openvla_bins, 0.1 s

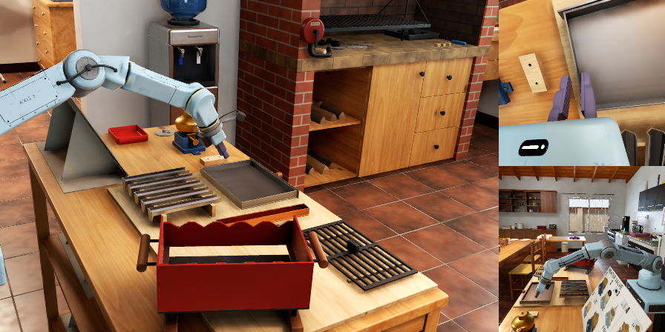R -73 -37 1607, 37 74 56, 50 35 -79, 16. Base. Camera 657, 4 -92 -38

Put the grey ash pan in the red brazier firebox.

127 133 132 130 128 128 58 128 128 128
